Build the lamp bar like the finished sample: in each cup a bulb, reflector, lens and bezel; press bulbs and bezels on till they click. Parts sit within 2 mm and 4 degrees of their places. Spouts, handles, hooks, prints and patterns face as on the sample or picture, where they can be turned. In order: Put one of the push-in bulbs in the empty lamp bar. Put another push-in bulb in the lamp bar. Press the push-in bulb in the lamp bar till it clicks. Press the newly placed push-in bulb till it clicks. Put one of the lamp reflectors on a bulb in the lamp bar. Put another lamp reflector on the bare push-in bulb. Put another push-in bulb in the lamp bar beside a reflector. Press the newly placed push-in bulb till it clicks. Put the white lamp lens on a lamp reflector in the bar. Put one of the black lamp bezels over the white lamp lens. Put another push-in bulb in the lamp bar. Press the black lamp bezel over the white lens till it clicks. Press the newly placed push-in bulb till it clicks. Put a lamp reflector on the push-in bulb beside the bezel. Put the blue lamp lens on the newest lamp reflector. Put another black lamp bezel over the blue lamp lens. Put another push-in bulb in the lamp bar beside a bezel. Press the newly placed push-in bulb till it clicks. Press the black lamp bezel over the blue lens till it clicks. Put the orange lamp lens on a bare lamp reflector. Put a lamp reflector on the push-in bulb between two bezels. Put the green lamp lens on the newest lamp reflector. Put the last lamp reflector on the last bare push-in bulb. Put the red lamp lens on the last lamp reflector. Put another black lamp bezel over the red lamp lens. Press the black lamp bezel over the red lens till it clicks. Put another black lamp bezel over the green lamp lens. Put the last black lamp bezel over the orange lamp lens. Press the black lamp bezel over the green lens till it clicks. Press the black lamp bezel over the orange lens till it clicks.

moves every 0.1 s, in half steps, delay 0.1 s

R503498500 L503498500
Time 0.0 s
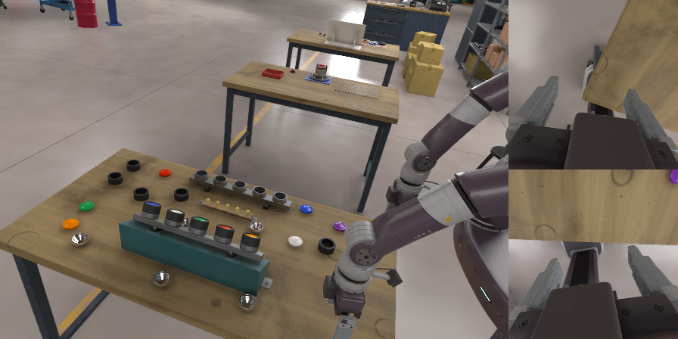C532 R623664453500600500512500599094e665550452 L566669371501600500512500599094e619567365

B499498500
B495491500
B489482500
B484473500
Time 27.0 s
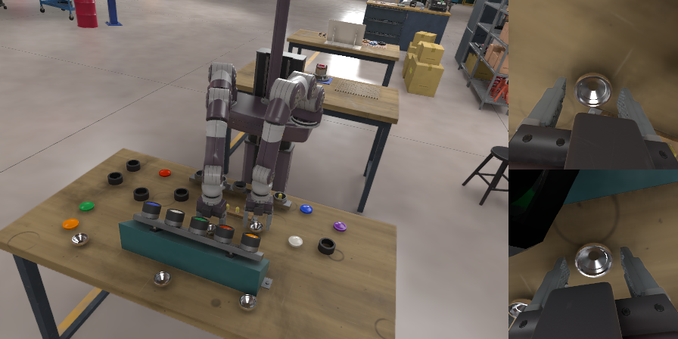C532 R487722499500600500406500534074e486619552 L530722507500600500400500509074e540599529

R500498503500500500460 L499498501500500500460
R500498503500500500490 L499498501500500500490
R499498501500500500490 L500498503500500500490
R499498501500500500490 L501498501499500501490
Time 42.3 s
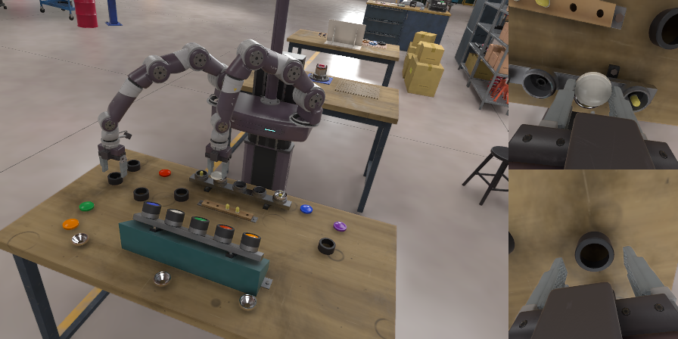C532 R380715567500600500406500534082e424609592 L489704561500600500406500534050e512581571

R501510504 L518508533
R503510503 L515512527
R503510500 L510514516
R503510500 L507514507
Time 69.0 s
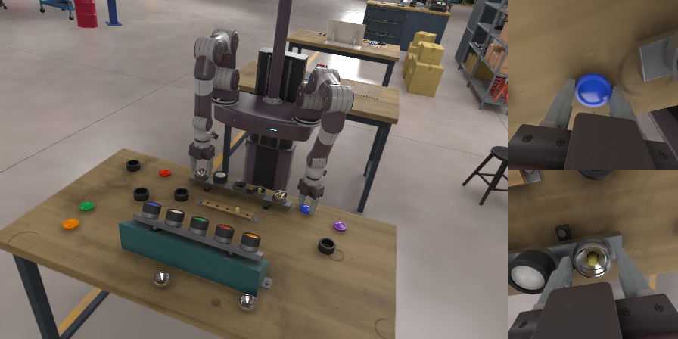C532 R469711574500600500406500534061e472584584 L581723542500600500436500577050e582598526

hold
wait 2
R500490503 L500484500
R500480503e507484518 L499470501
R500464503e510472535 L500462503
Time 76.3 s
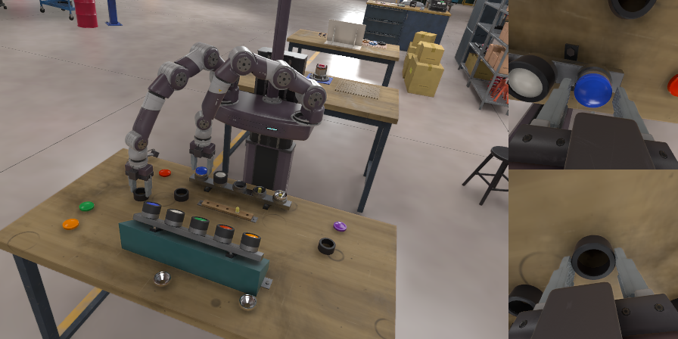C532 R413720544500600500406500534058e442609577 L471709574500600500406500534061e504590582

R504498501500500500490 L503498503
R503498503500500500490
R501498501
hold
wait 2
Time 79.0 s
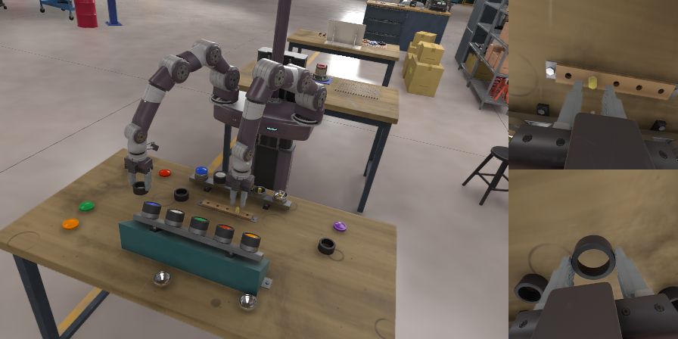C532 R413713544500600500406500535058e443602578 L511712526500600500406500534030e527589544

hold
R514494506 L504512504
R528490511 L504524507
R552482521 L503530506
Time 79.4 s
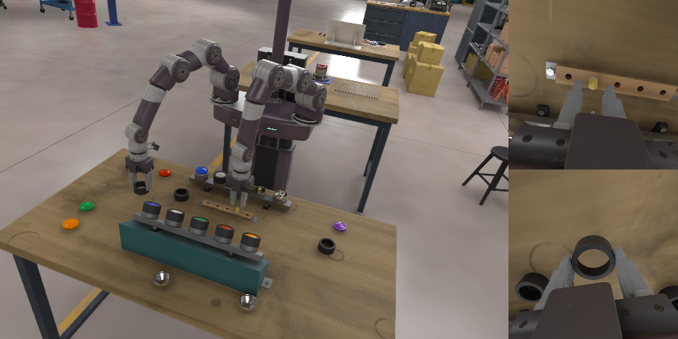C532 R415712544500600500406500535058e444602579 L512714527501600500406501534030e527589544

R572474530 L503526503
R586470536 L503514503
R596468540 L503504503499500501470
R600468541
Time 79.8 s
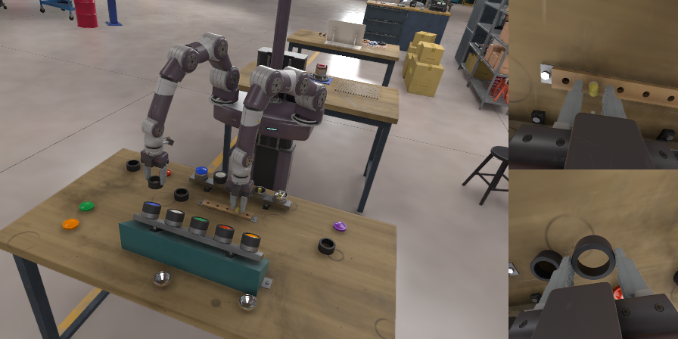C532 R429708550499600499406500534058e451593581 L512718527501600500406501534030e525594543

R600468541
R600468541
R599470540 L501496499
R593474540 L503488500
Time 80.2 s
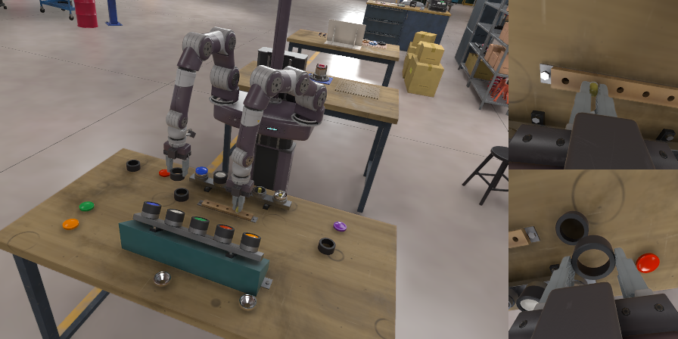C532 R450701558499600499406500534058e463582585 L512719527500600500406501534012e525594543

R583480536 L501476504
R564488527 L500466523
R541494519 L498460547
R521496510 L496458572
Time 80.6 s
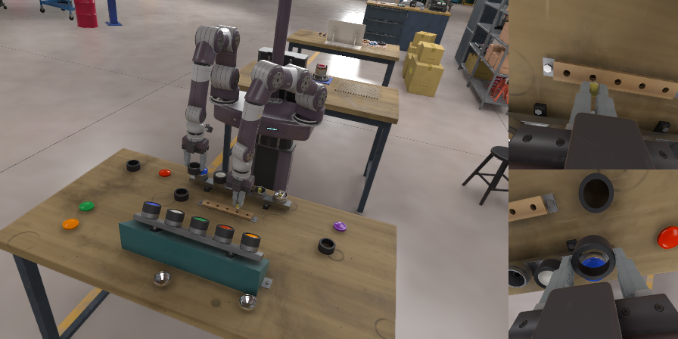C532 R465698564500600500406500534058e473576589 L512713530500600499406500534012e526590545

R507498504500500500500 L495460589503500500500
R501498501 L497464591
L498470581
L500478559
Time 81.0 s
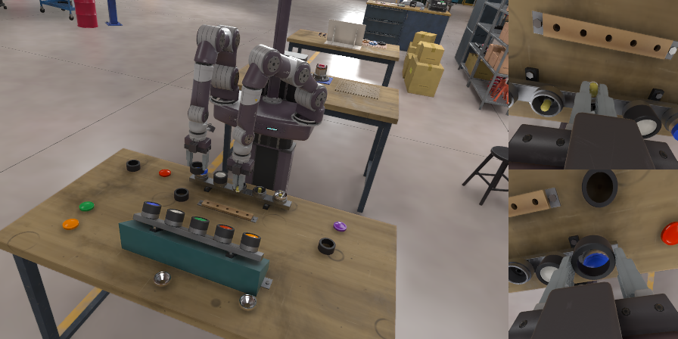C532 R466698565500600500406500534058e474575589 L510705547500600499406500534012e523581555

L500486537
L501494518
hold
hold
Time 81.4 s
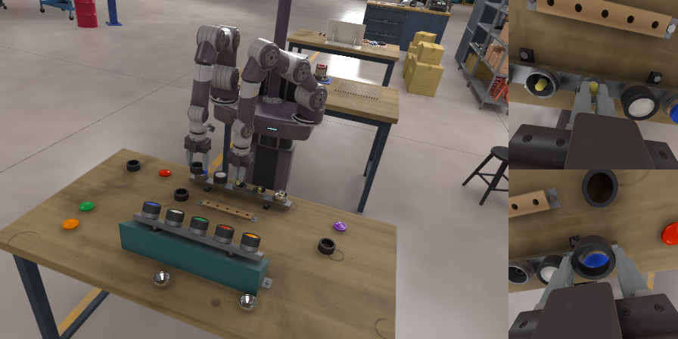C532 R466698565500600500406500534058e474575589 L510703553500600500406500534012e522577561

hold
R506500514 L504502510
R511502528 L507506518
R515504538 L510510524
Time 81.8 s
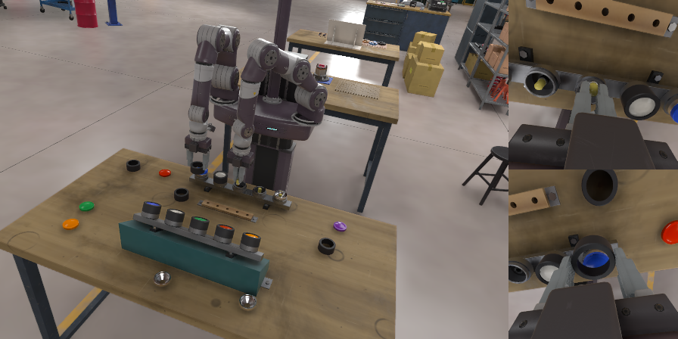C532 R467698566500600500406500534058e474575590 L510704554500600500406500534012e521577562

R517506542 L510512527
R514514534 L508516523
R510522521 L508516517
R506528511 L506516511
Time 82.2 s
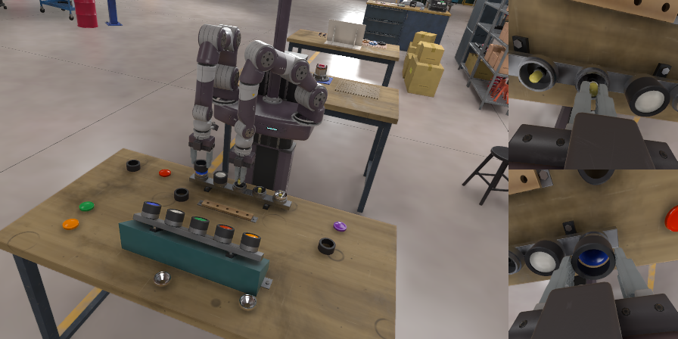C532 R469700574500600500406500534058e475575592 L512707559500600500406500534012e519579563

R504528504 L503516506
R501526501 L503516503
R501522501 L503514503
R501514501e499516499 L503510503
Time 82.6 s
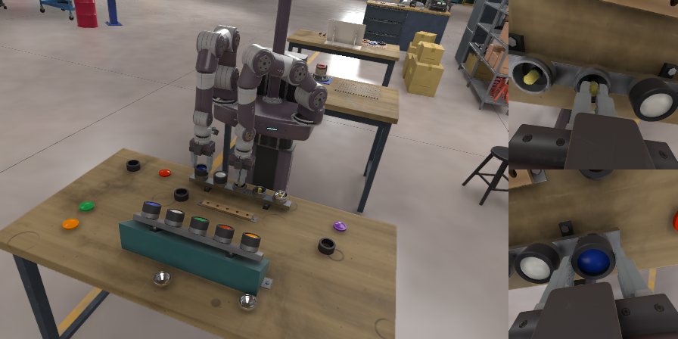C532 R470707574500600500406500534058e474580588 L512710560500600500406500534012e517583563

R501506501500498500511 L501504501500500500510
R501502501
hold
hold
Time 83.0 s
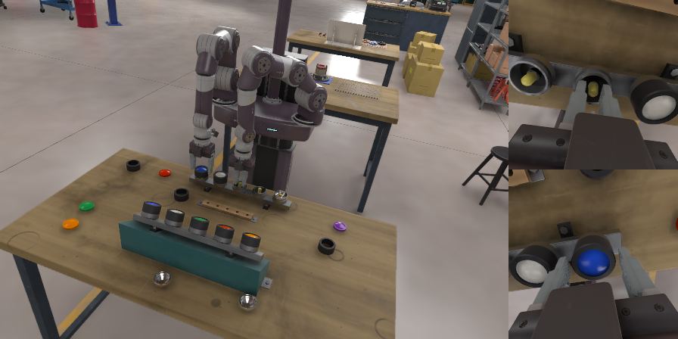C532 R470708574500600500406500534069e474582588 L512711560500600500406500534022e517584563

R503496500
R503484500 L501488501
R501474501 L501476501
R501478501 L501478501
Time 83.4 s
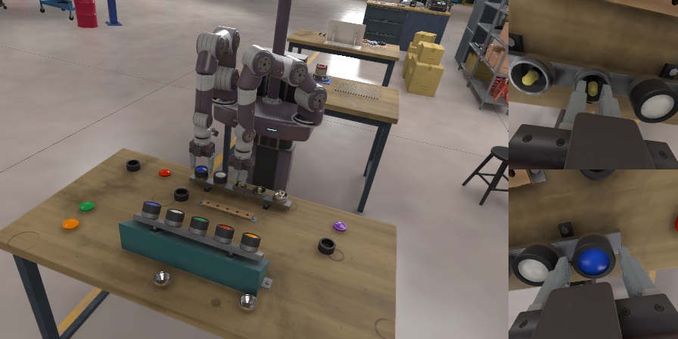C532 R470707574500600500406500534069e474581588 L512710560500600500406500534022e517583563

hold
R501496501
L503498500
hold
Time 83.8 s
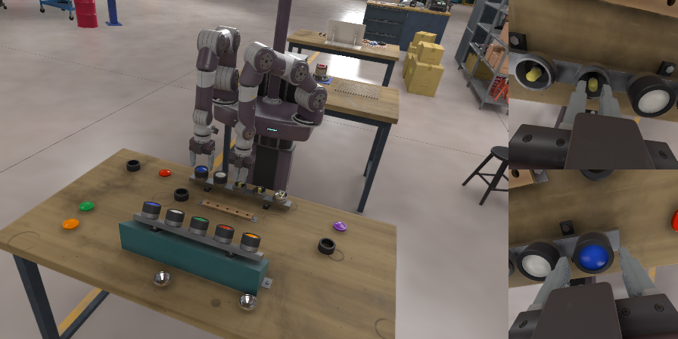C532 R470705574500600500406500534069e475579590 L512708560500600500406500534022e518581564

R503498503500500500475 L501498501499500501478
hold
hold
hold
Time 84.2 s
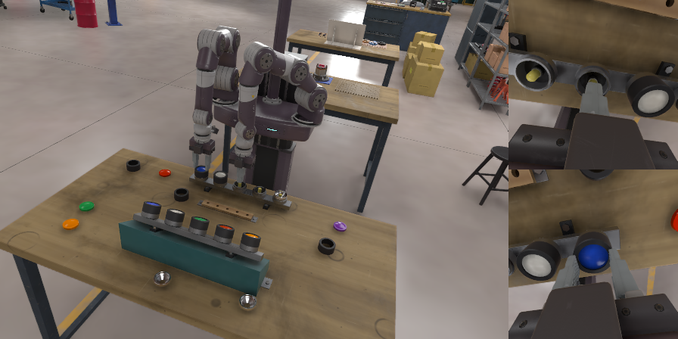C532 R470704574500600500406500534044e475579590 L512708560500600500406500534000e518581564

R503500500
R503502500 L503502503
R501504501 L503506503
R501508501 L501510501
R501514501 L501512501
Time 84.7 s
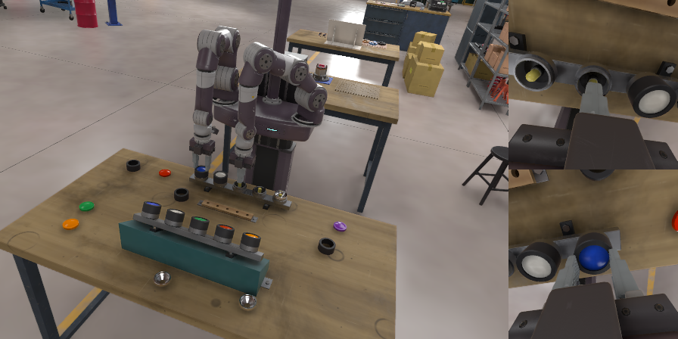C532 R470705574500600500406500534044e475580590 L512709560500600500406500534000e518581564

R501518501 L503518500
R501522501 L503524500
L503526500501500499500
R501520501 L501522501
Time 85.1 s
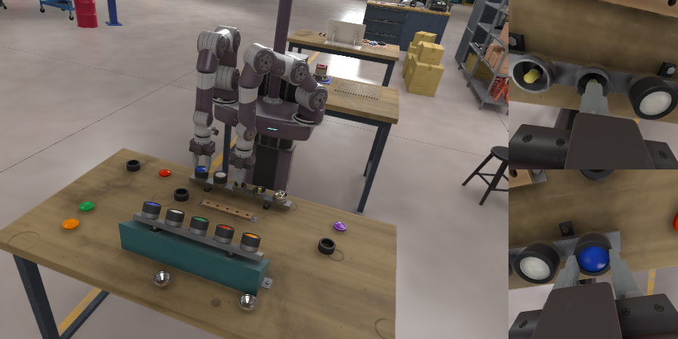C532 R470706574500600499406500534044e474581588 L512709560499600499406499534000e517583563

R501510501 L501512501
R497502497500500500500 L497502497500500500510
L497502497500500500505
hold
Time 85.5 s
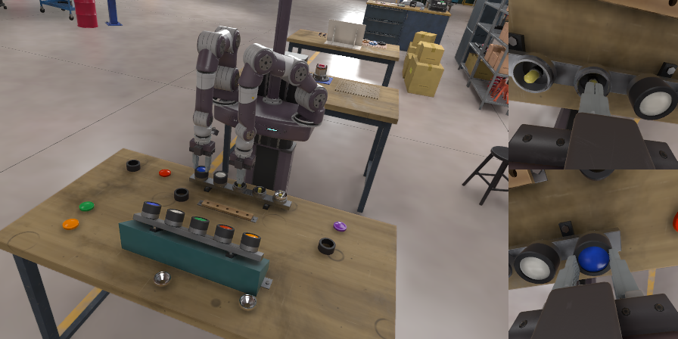C532 R470706574500600500406500534044e474580589 L512709560499600499406500534010e518582564

R499502499 L499500499
hold
hold
R500500500500500500500 L500502500
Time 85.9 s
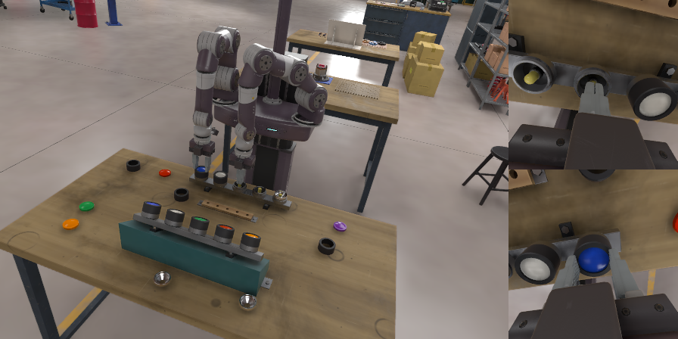C532 R470706574500600500406500534044e474581589 L512709560500600499406500534000e518582564

R492494497 L497494494500500500500
R476482490 L493476479
R453478481 L487460456
R428490470 L483458429
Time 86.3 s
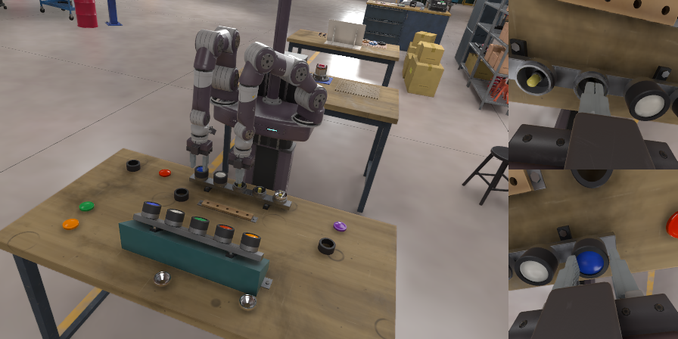C532 R466704572500600500406500534044e473579590 L511706557500600500406500534000e519581563

R408504462500502500530 L478462409500500500540
R397514456 L473464400500500500540
R395518454 L473466397500500500540
R395522457 L473466400499500499534
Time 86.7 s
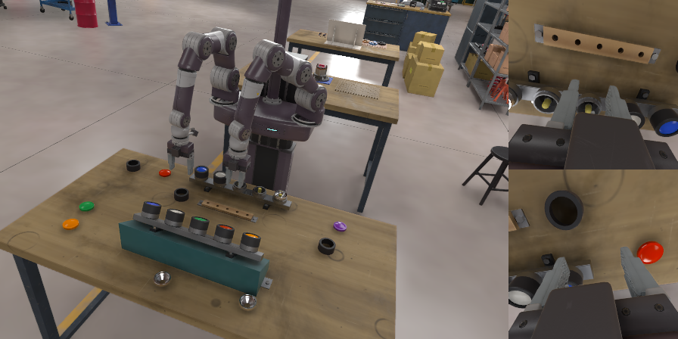C532 R447705564501600500406501535074e462582588 L506699538499600500406499534054e526576556

R397522459 L473466400
R397522459 L473466400
R397524456 L473466400
R397524456 L473466400
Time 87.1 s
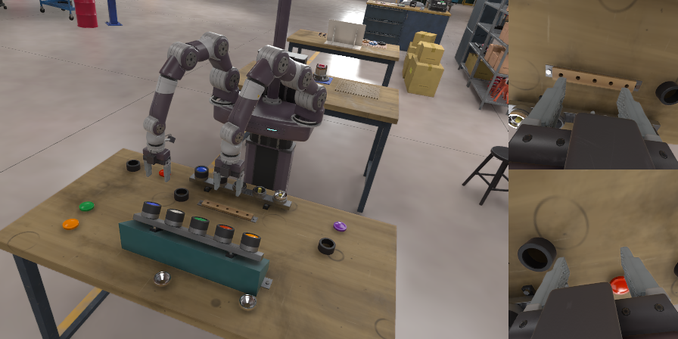C532 R425710555501600500406501535074e450592584 L500692516500600500406500534074e529579549

R401524457 L475468404
R405522459 L478470409
R421518466 L482474425
R445512476 L489480449
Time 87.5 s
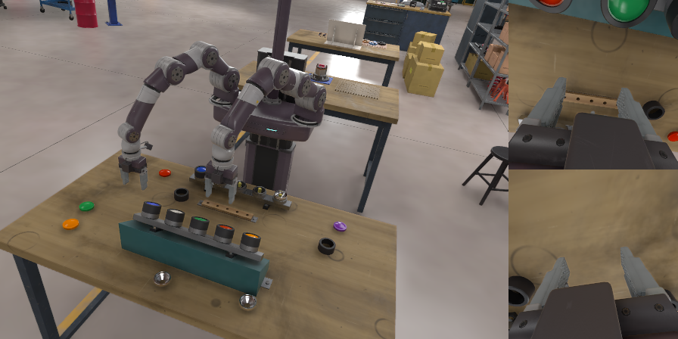C532 R404715546501600500406501535074e439605581 L494686496500600500406500534074e530587542

R469506489 L494488472
R487500496 L500494489
hold
hold
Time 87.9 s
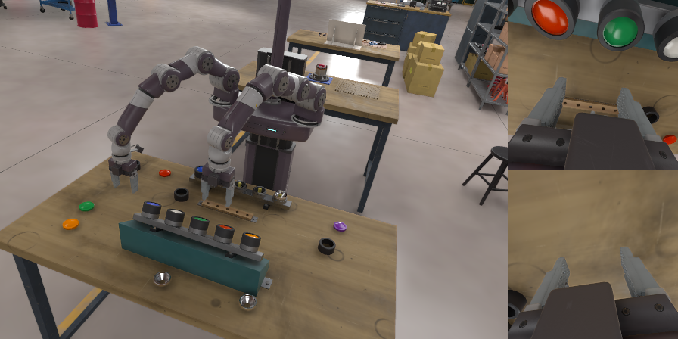C532 R398717544500600500406500535074e435611580 L493684491500600500406500534074e530592539

hold
B502500500
B509498500
R503498500 B519495500
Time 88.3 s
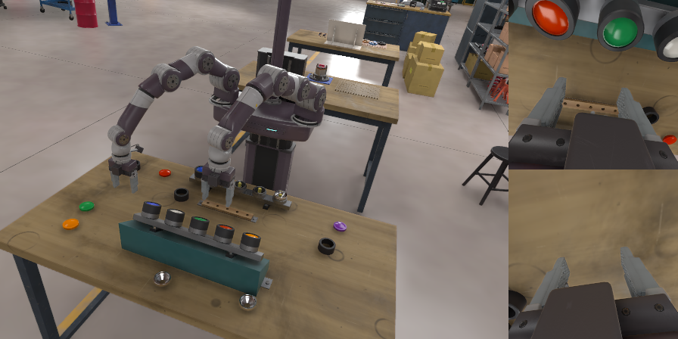C532 R398717544500600500406500535074e435612579 L493684490500600500406500534074e530592539

B531492500
B540491500
B548489500
B553487500
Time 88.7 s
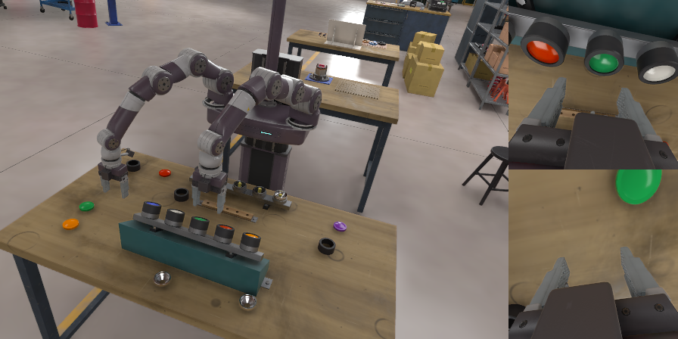C532 R390717532500600500406500535074e429612569 L485684479500600500406500534074e523592529

B557486500
B558486500
B557487500
B554488500
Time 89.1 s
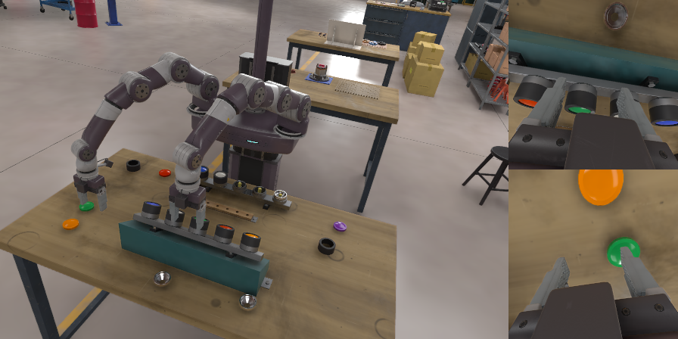C532 R377717511500600500406500535074e415612550 L471684458500600500406500534074e510592509

B549489500
B542490500
B532492500
B522495500
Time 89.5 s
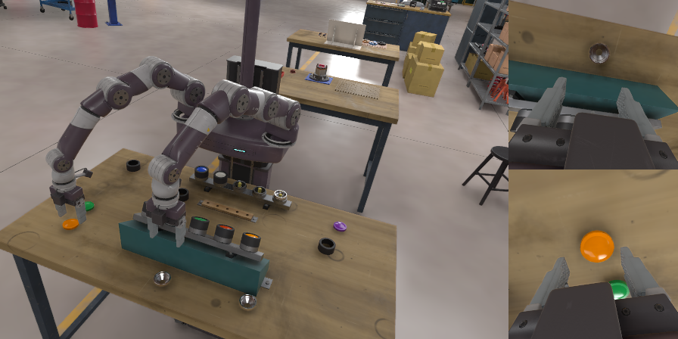C532 R366717494500600500406500535074e404611532 L460684441500600500406500534074e499591491

B511497500
hold
hold
L503498503
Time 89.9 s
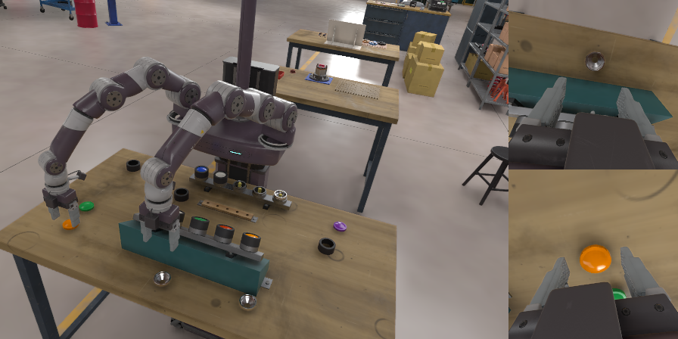C532 R363717491500600500406500535074e400611527 L458684438500600500406500534074e495591486

R501500499500498500500
hold
hold
hold
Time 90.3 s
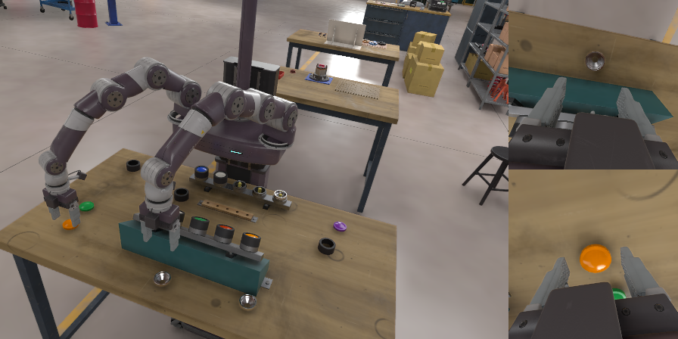C532 R363717491500600500406500534074e400612527 L458684438500600500406500534074e495592486

hold
R506502511 L503508503
R508508517 L501524501
R507518518 L500550503
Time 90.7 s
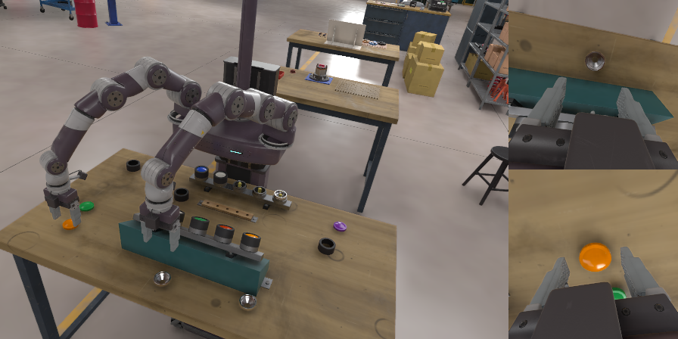C532 R364717492500600500406500534074e400611527 L458685438500600500406500534074e495592486

R507524516 L501570504
R506524511 L500586506
R503518506 L500594506
R503510503 L500596506
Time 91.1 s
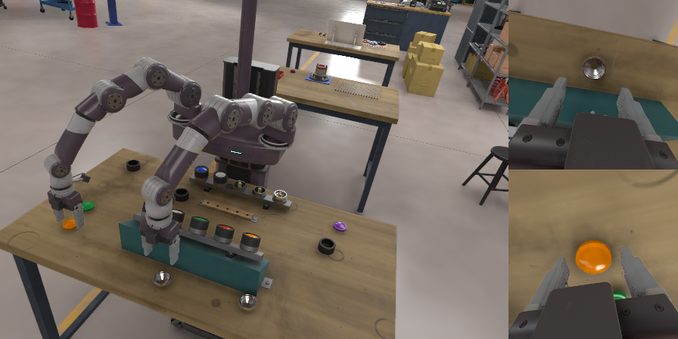C532 R365722495500600500406500534074e400613528 L457701439500600500406500534074e493601484

R503500500500500500460 L501588504
R503496500499500501460 L501570504
R501496501499500501460 L501550501
R503496503500500500490 L501534501
